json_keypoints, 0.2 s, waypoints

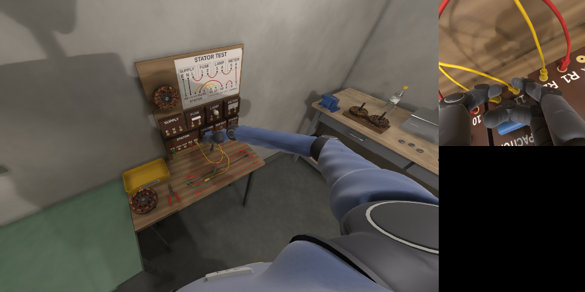R 956 -230 124, 70 12 -70, 21 91 37, 0, tips 0 -31 169, 15 7 176, -15 -25 120. Base. Head -20 45. Camera 134 -34 931, 66 -23 -72, -34 -94 0
{"arm": {"points": [872.3, -244.6, 208.0, 954.2, -239.0, 119.9, 958.4, -220.9, 127.3], "thumb": [0.0, -30.8, 169.4], "index": [15.2, 6.9, 175.8], "middle": [-15.2, -25.0, 119.6]}, "base": [0.0, 0.0, 0.000], "head": [-0.342, 0.792]}

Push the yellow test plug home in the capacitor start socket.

{"arm": {"points": [868.1, -246.2, 214.1, 949.7, -240.8, 125.7, 953.9, -222.0, 133.1], "thumb": [0.0, -32.2, 169.4], "index": [15.2, 10.7, 177.5], "middle": [-15.2, -25.3, 120.0]}, "head": [-0.333, 0.790]}
